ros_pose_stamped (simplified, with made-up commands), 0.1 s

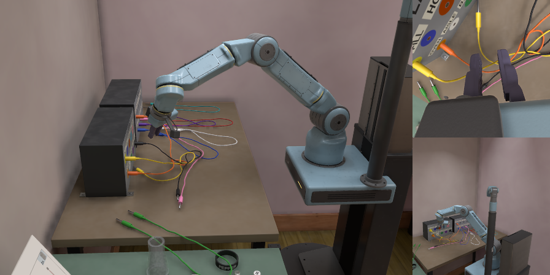R 712 134 165, 33 -27 -91, -63 -77 0, 20. Base. Camera 621 1401 748, -6 -90 -43, -100 7 1
pose: {position: {x: 0.7120, y: 0.1337, z: 0.1648}, orientation: {x: 0.919, y: -0.328, z: 0.205, w: 0.074}}
gripper: {position: 0.0198}
base: {forward: 0.0000, left: 0.0000, turn_left: 0.000}

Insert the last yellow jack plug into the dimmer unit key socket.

pose: {position: {x: 0.7205, y: 0.1535, z: 0.1398}, orientation: {x: 0.909, y: -0.356, z: 0.203, w: 0.080}}
base: {forward: 0.0001, left: -0.0001, turn_left: 0.001}
